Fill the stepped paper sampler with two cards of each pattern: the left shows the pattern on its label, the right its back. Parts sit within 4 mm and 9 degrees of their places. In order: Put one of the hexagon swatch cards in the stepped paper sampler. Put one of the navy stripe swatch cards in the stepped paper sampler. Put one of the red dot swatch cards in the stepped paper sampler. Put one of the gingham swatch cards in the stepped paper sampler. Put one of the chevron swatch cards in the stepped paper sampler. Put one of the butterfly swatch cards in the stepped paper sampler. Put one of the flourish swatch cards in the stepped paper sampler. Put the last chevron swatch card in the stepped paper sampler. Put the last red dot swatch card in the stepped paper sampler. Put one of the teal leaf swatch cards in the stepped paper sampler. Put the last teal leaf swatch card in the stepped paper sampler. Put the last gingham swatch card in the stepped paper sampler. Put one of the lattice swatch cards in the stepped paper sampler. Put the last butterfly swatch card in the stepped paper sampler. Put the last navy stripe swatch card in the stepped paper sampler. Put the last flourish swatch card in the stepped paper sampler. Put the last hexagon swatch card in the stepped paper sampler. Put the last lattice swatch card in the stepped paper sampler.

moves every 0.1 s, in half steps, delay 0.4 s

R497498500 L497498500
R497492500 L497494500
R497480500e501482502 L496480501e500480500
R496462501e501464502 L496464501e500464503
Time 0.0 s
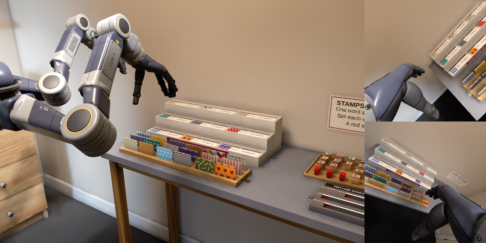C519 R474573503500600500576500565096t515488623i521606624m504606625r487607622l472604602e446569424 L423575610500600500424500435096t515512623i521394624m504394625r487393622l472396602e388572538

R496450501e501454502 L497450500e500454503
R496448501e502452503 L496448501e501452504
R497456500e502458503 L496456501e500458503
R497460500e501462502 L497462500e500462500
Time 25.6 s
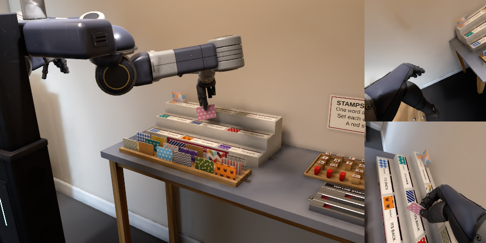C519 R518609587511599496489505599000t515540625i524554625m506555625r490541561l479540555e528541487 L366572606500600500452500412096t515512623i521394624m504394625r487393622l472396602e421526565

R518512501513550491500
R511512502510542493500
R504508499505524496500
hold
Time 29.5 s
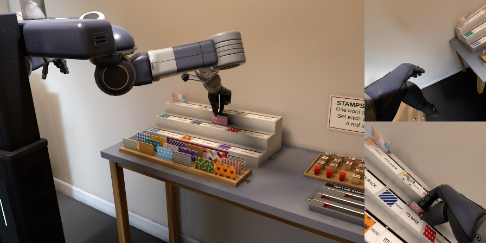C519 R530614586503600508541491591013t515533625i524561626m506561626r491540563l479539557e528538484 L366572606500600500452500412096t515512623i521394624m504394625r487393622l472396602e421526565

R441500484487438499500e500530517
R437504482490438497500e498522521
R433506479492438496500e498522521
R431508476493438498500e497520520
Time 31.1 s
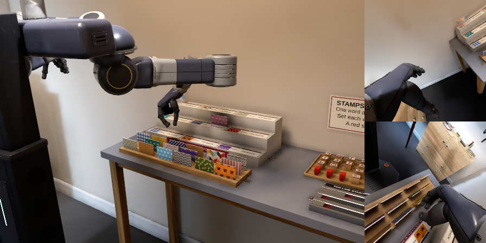C519 R482619571512599498402512517013t515533625i524561626m506561626r491540566l478539560e525555498 L366572606500600500452500412096t515512623i521394624m504394625r487393622l472396602e421526565

R454516484497440510500e469514552
R450520482494440509500e462516557
R448524483491440509500e455518560
R458526486493450508500e457516553
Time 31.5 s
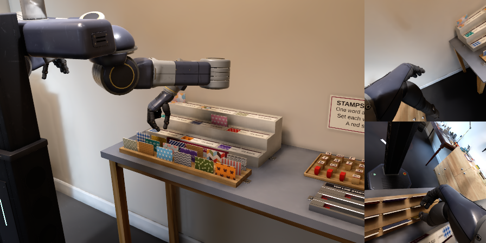C519 R474622568507600501403507477013t515533625i524561626m506561626r491540566l478539560e521559507 L366572606500600500452500412096t515512623i521394624m504394625r487393622l472396602e421526565

R469528491495464506500
R482520493497480502500
R494508495498492501500
hold
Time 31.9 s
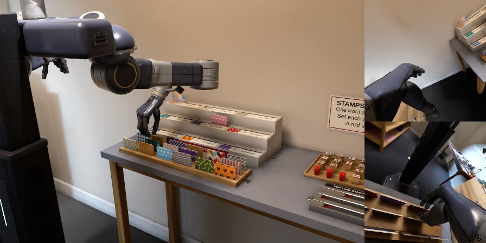C519 R462626564498600498427498432013t515533625i524561626m506561626r491540566l478539560e513562519 L366572606500600500452500412096t515512623i521394624m504394625r487393622l472396602e421526565

hold
hold
hold
hold
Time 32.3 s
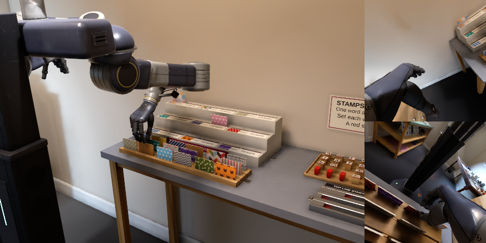C519 R458631563496600495440494420013t515533625i524561626m506561626r491540566l478539560e508565524 L366572606500600500452500412096t515512623i521394624m504394625r487393622l472396602e421526565

R500498500
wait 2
R499516496
R498530494
R498530494
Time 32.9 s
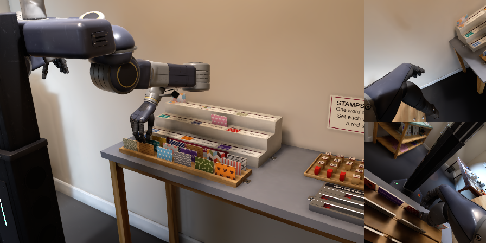C519 R458631563496600495440494420013t515533625i524561626m506561626r491540566l478539560e508565524 L366572606500600500452500412096t515512623i521394624m504394625r487393622l472396602e421526565

R498520497t500505500i500495500m500495500
R499510498t500506500i500494500
Rt500506500i500493500m500494500
Rt500506500i500493500m500494500
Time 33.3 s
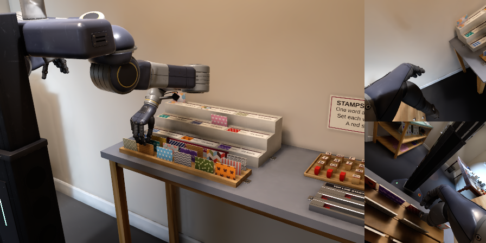C519 R458634562496600495440494420013t515533625i524561626m506561626r491540566l478539560e507567524 L366572606500600500452500412096t515512623i521394624m504394625r487393622l472396602e421526565

R500494497t500505500m500494500
R500478497t500505498i499497498m500498498
R502458499502504499500t501506497r500500498l501500498e510474497
R512438499506518495500m500500498r500500497e529462479
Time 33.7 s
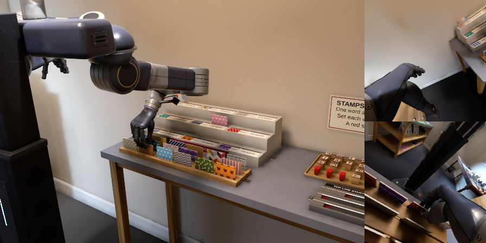C519 R458637562496600495440494420003t515538625i524555626m506556626r491540566l478539560e507568524 L366572606500600500452500412096t515512623i521394624m504394625r487393622l472396602e421526565

R524430500510536493500i499498499l501500497e544462458
R548438502510550493500t501504499r500500497e551468438
R570450504510558493500e550472429
R575464505509560491500m500498499r499501498l500501499e543480427
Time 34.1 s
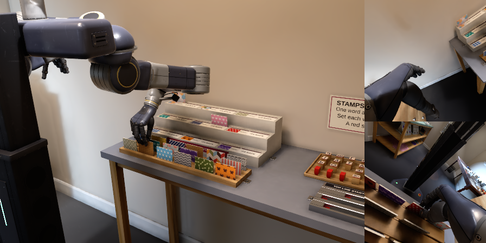C519 R458632562496600495439494421000t515539625i524553626m506554625r491540566l479539559e508566524 L366572606500600500452500412096t515512623i521394624m504394625r487393622l472396602e421525565

R569474507507560492500e533484434
R556482506506562491500e527486436
R548486505504562492500e522486439
R545488504502560493500e517486445
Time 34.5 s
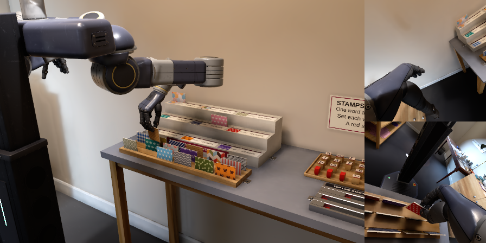C519 R468619563502600503416503446000t515540624i524554625m506555625r491540562l479539556e519558511 L366572606500600500452500412096t515512623i521394624m504394625r487393622l472396602e421526565

R546490506502560493500e514486448
R552490507504560495500e510488453
R558490508502562496500e509486454
R568488508502562496500e507484458
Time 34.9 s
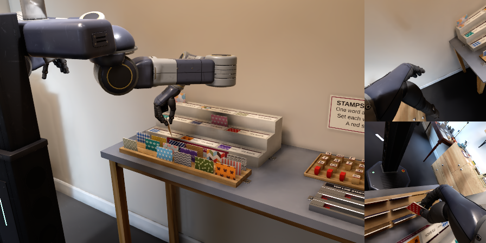C519 R482615565510599505401511490000t515540624i524554625m506555625r490541561l479540556e525554497 L366572606500600500452500412096t515512623i521394624m504394625r487393622l472396602e421526565

R573488509503560498500e505486462
R580488508504560499500e503486463
R584490510506562501500e502486472
R584492510506562501500e501490474
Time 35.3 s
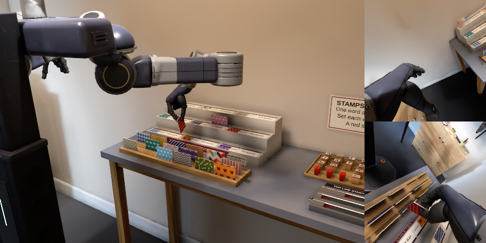C519 R494613567515599500408514536000t515540624i524554625m506555625r490541561l479540556e528551486 L366571606500600500452500412096t515512623i521394624m504394625r487393622l472396602e421525565

R583494509507560500500e500490480
R580496508510560500500e499484478
R575498507510562500500
R569498507512562499500
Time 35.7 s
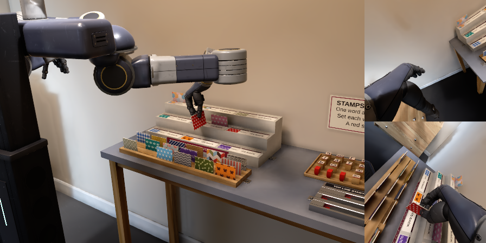C519 R512611569514599496434513574000t515540624i524554625m506555625r490541561l479540556e529548477 L366571606500600500452500412096t515512623i521394624m504394625r487393622l472396602e421526565

R565498507513560498500
R558500505512560496500e497466502
R550502503514560495500e497464512
R540504503514558492500e499490506
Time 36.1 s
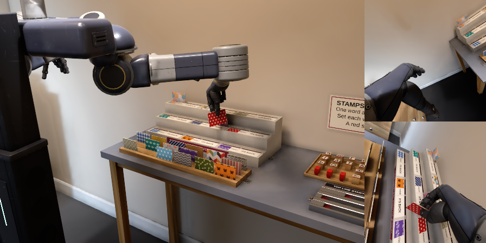C519 R530610571511599496475507597000t515540624i524554625m506555625r490541561l479540556e529545472 L366572606500600500452500412096t515512623i521394624m504394625r487393622l472396602e421526565

R531506502516558491500e502512506
R522508504514554492500e503520518
R515508504510546493500e503522528
R506504501504528495500
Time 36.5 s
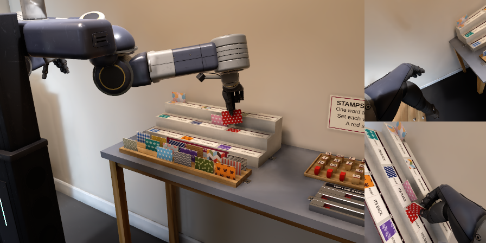C519 R544611573512599500520498598000t515540624i524554625m506555625r490541561l479540556e528538472 L366572606500600500452500412096t515512623i521394624m504394625r487393622l472396602e421526565

R500500500
R497498500
hold
hold
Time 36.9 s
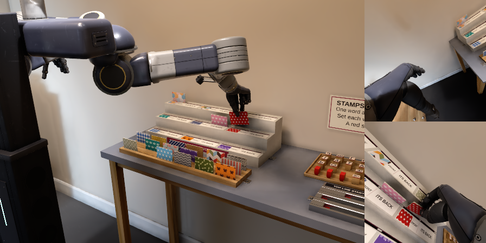C519 R550613573518598503556487582000t515540624i524554625m506555625r490541561l479540556e529542474 L366571606500600500452500412096t515512623i521394624m504394625r487393622l472396602e421525565

hold
hold
hold
R496496498
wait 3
R498510501502504499500
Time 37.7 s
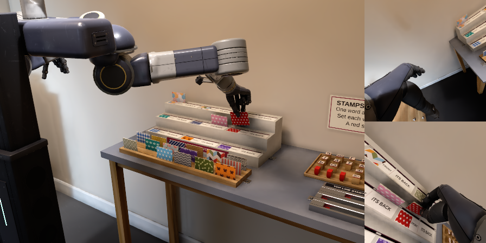C519 R550613574519598502559486580000t515540624i524554625m506555625r490541561l479540556e529542475 L366572606500600500452500412096t515512623i521394624m504394625r487393622l472396602e421525565

R497520500503508498500
R495520496
R492512493
R492508496503500500500
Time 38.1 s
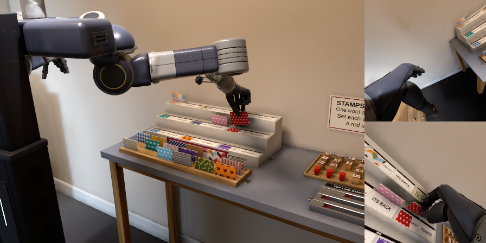C519 R550613574520598502559486579000t515540624i524554625m506555625r490541561l479540556e529542475 L366571606500600500452500412096t515512623i521394624m504394625r487393622l472396602e421525565

R494506502505500504500
R500506503506500508500
R504508499508498511500
R506508495508498511500
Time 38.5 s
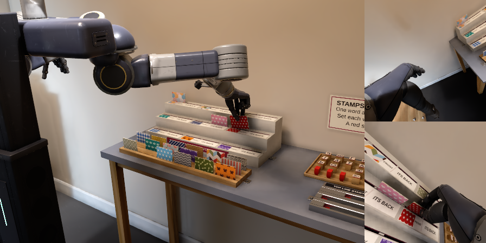C519 R549617573520598503562485577000t515540624i524554625m506555625r490541561l479540556e529546475 L366572606500600500452500412096t515512623i521394624m504394625r487393622l472396602e421525565

R507508492508498511500e500504490
R504504495
hold
hold
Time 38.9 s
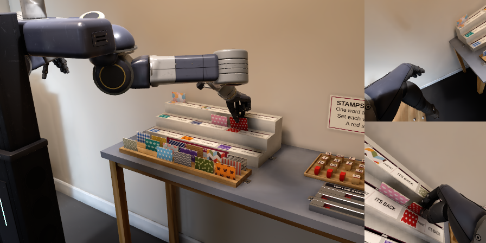C519 R550619574514599508562485577000t515540624i524554625m506555625r490541561l479540556e529548473 L366572606500600500452500412096t515512623i521394624m504394625r487393622l472396602e421525565

hold
Rt500502499i500499500m500499500
R496498498t501500500i500499500m500500501
R495496496t500498500i500501500m500502500
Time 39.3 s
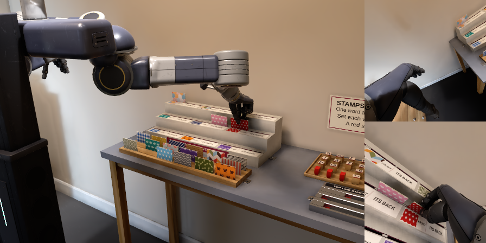C519 R551620573510599511562485577000t515540624i524554625m506555625r490541561l479540556e529549471 L366571606500600500452500412096t515512623i521394624m504394625r487393622l472396602e421526565

R495492496t500497500i500503499m500503499
R494476495t500496500i500504499m500504499
R490460490t500495500i500506500m500505500r500500501l500500501
R474464467498500501500r500500502l500500502
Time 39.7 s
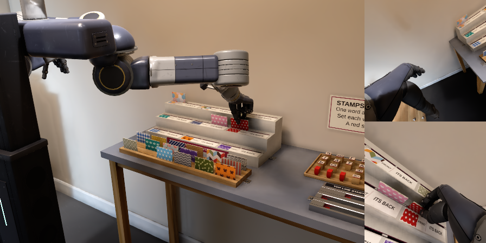C519 R551620573510599511562485577001t515539624i524554626m506555626r490541561l479540556e529549471 L366571606500600500452500412096t515512623i521394624m504394625r487393622l472396602e421526565

R455480441498498504500m500501500l500499503e492478449
R443498425r500500502e488486437
R438508422497498502500r500500502l500499502e486496433
R438514422i500499500r500500502e483504436
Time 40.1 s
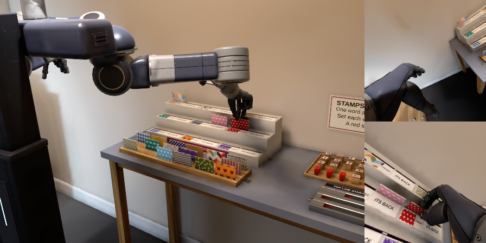C519 R549614571510599511562485577011t515534624i524560625m506560625r490540562l479540556e529546469 L366572606500600500452500412096t515512623i521394624m504394625r487393622l472396602e421526565

R438518422497498502500r500500502
R438522422497498502500
R439524423497498502500l501500500e471516437
R439528423497498502500e468514439
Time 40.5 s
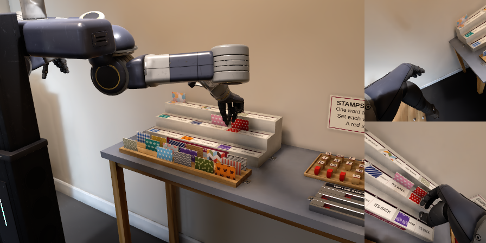C519 R537614555508599510561488578013t515533624i524561626m506561625r490540564l478539559e526543456 L366571606500600500452500412096t515512623i521394624m504394625r487393622l472396602e421525565

R441532426495500504500
R449534433494500505500
R457536445492498506500
R470534462495498504500
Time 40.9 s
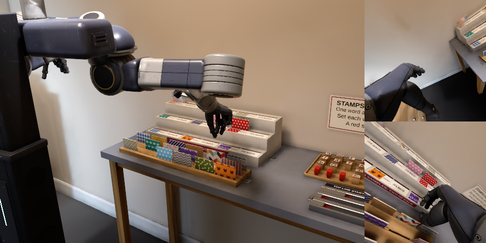C519 R524620538507599508560490579013t515533624i524560626m506561625r490540566l479539559e520547440 L366571606500600500452500412096t515512623i521394624m504394625r487393622l472396602e421526565

R481530477502500499500
R490518490
hold
hold
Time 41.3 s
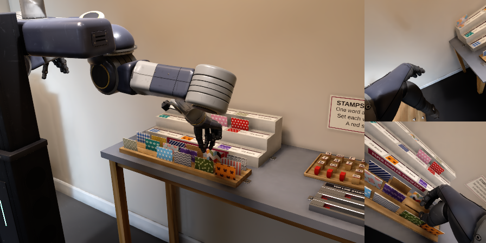C519 R515626525504600504560494580013t515533624i524560626m506561625r490540566l479539559e513551428 L366571606500600500452500412096t515512623i521394624m504394625r487393622l472396602e421525565

hold
hold
hold
hold
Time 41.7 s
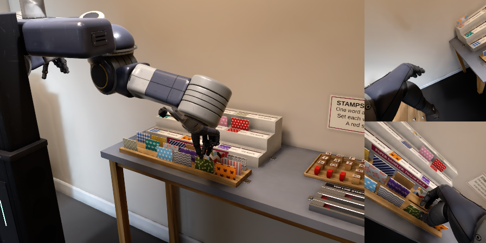C519 R512631522504600505560494580013t515533624i524560626m506561625r490540566l479539559e509556425 L366571606500600500452500412096t515512623i521394624m504394625r487393622l472396602e421525565

R496514498
R496528498500498500500
R499528498
R499520498
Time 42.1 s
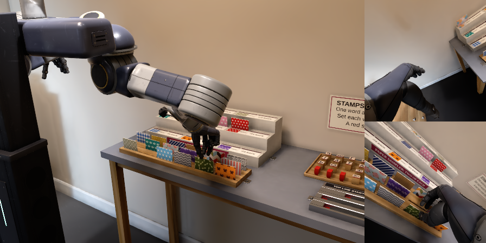C519 R513631522504600505560494580013t515533624i524560626m506561625r490540566l479539559e509556425 L366572606500600500452500412096t515512623i521394624m504394625r487393622l472396602e421525565

R497510500
hold
hold
Rt500504500i500495500m500497501
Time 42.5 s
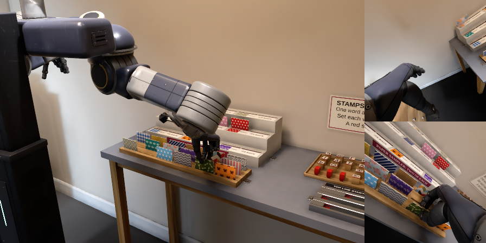C519 R513636522504600505560494580013t515533624i524560626m506561625r490540566l479539559e508560425 L366571606500600500452500412096t515512623i521394624m504394625r487393622l472396602e421525565

Rt500505500i500494500m500496501
Ri500494500m500495500
Rt500504500i499493499m500494499
Rt500504500m500494500
Rt500501500i500498500m500497500
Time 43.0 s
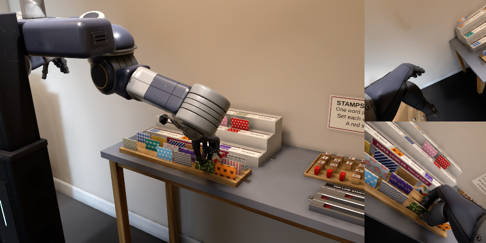C519 R512637522504600505560494580009t515535624i524558626m506559626r490540566l479539559e508561425 L366572606500600500452500412096t515512623i521394624m504394625r487393622l472396602e421525565

Rt500505498i499498499m500500499r500500499l500500499
Rr500500497l500500498
R499496498t501507498i499496499m500498499l500500497
R499476498498500501500r500500497
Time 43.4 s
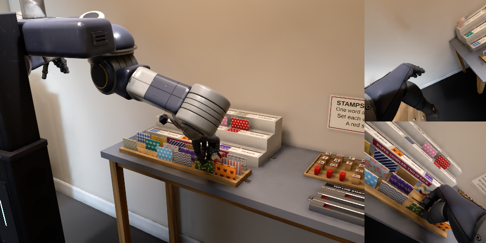C519 R512637522504600505560494580000t515538625i524552626m506553626r490540566l479539559e508561425 L366571606500600500452500412096t515512623i521394624m504394625r487393622l472396602e421525565

R498454501495500504500e527440520
R496432515487500509500r500501498l500501498
R491418531481502511500
R478424558490500503500
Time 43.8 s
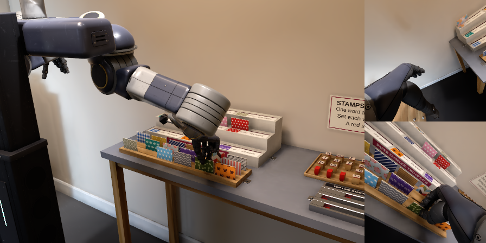C519 R512636522504600505560494580000t515539624i524553626m506554625r490540563l479539557e508561425 L366572606500600500452500412096t515512623i521394624m504394625r487393622l472396602e421525565

R465444580501500494500e551488597
R462464590512500486500e548522606
R462476594517500480500
R462486597514500482500
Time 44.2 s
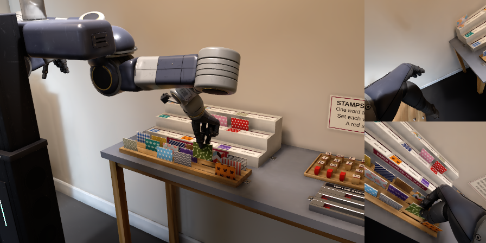C519 R512621527498600495560505580000t515539624i524552626m507553625r490541561l478540555e517542434 L366571606500600500452500412096t515512623i521394624m504394625r487393622l472396602e421526564

R461494600507500490500e517536639
R461500603502500493500e502524642
R461502603501500494500e491518633
R461506600501500494500e477516625
